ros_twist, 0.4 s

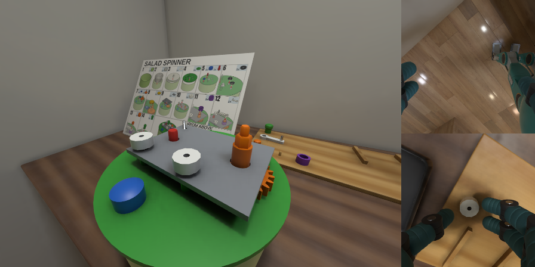R 227 -540 51, 1 1 -100, 33 94 1, 30, tips 0 -24 145, 12 23 146, -12 23 146. L 233 419 302, 1 0 -100, -1 -100 0, 112, tips 0 65 146, 12 -64 147, -12 -64 147. Base. Head -18 24. Camera 196 -29 216, 87 -28 -41, -31 -95 0

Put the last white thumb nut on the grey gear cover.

right_twist: {linear: {x: 0.001, y: 0.000, z: -0.047}, angular: {x: 0.00, y: 0.00, z: 0.02}}
right_gripper: {position: 0.031}
right_thumb: {thumb_x: 0.000, thumb_y: 0.000, thumb_z: 0.000}
right_index: {index_x: 0.000, index_y: 0.000, index_z: 0.000}
right_middle: {middle_x: 0.000, middle_y: 0.000, middle_z: 0.000}
left_twist: {linear: {x: 0.000, y: 0.000, z: 0.000}, angular: {x: 0.00, y: 0.00, z: 0.00}}
left_gripper: {position: 0.112}
left_thumb: {thumb_x: 0.000, thumb_y: 0.000, thumb_z: 0.000}
left_index: {index_x: 0.000, index_y: 0.000, index_z: 0.000}
left_middle: {middle_x: 0.000, middle_y: 0.000, middle_z: 0.000}
cmd_vel: {linear: {x: 0.000, y: 0.000}, angular: {z: 0.000}}
head: {pan: 0.00, tilt: 0.00}
